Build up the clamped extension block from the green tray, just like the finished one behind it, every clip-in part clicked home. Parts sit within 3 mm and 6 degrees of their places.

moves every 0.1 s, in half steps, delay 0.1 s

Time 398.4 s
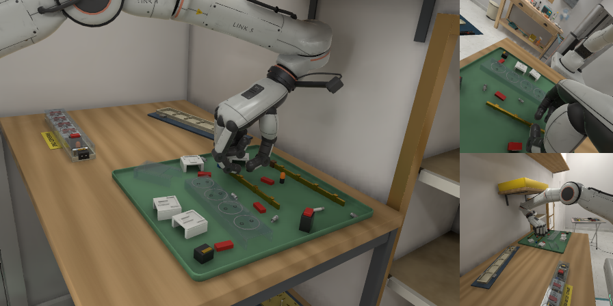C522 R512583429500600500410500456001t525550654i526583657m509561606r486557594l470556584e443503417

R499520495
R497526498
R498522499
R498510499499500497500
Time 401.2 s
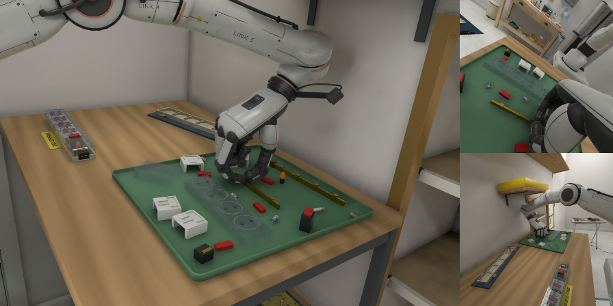C522 R513587427500600500410500456000t524556654i526576656m509561602r486557590l470556581e444504417

Rt501505499i501495498m500500495r500501496
Rm500500496r500501496l501501497
Rt501506498i501494497m500500496r500501496l501501497
hold
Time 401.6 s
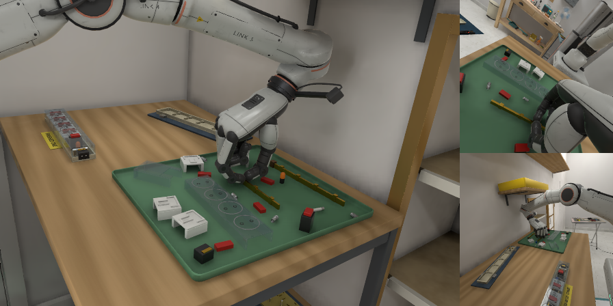C522 R513587428500600500410500456000t525556654i527576657m509561596r486558585l470557577e444504417

Rt501507497i501493496m500501496r499501497l500501497
hold
Ri501492496m500501497r500501497l500501497
Rm500501497r500502498
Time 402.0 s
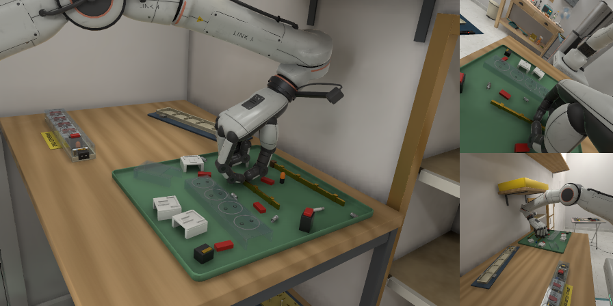C522 R513587427500600500410500456000t524556654i526576657m510562592r486558582l469558574e444504417

R498496499
R498492499m500501498r499502498
R498484499
R498478499
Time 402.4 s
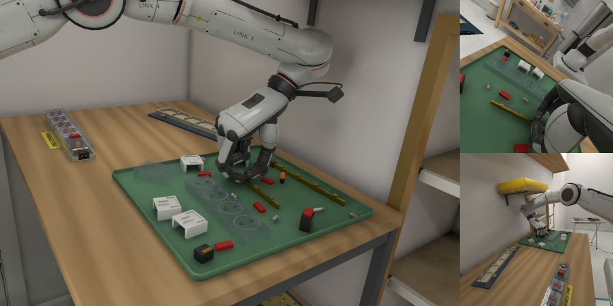C522 R513586427500600500410500456000t524556654i526576657m510564589r485561580l469559572e444504416

R497472501
R497468501
R498466499
R498470499
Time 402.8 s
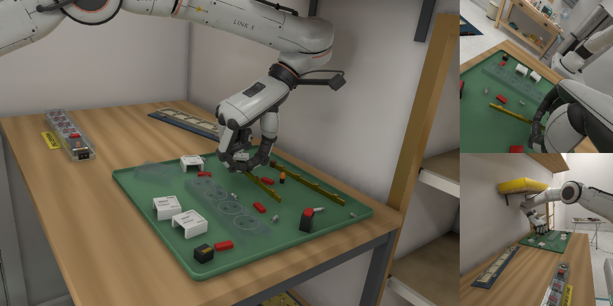C522 R513579428500600500410500456000t524556654i526575657m510564589r485561580l469559572e443502416

R498484499
R498494499
hold
hold
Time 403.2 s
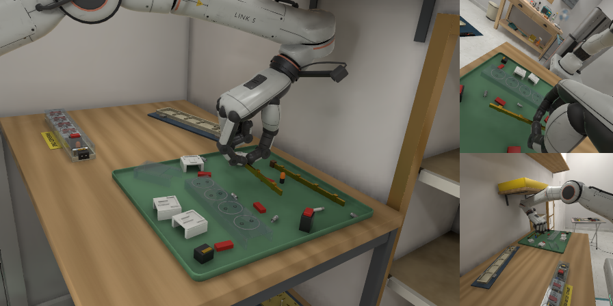C522 R513577428500600500410500456000t524556654i526575657m510564589r485561580l469559572e443502416

R494498510500498500500
R488498525500496500500
R477500551500488500500
R470500575498480499500
